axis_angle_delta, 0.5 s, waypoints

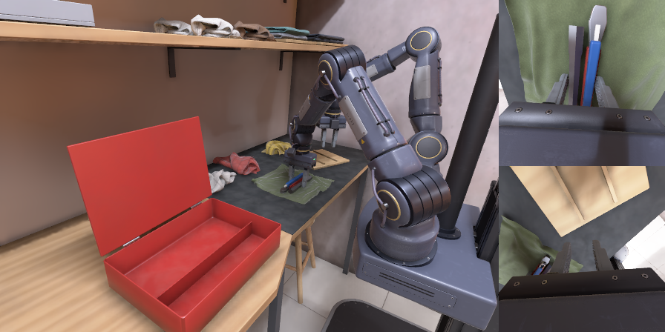R 407 -292 116, 0 0 -100, -77 -64 0, 34. L 434 -66 16, 0 0 -100, 100 -6 0, 44. Base. Camera 57 845 471, 51 -77 -38, -83 -56 2

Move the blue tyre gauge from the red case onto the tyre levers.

right position: 0.0 0.0 0.0
left position: 0.1 0.0 0.0; rotation: -0.71 -0.70 -0.01 0.5; gripper: 3.8
base: 0.0 0.0 0.0
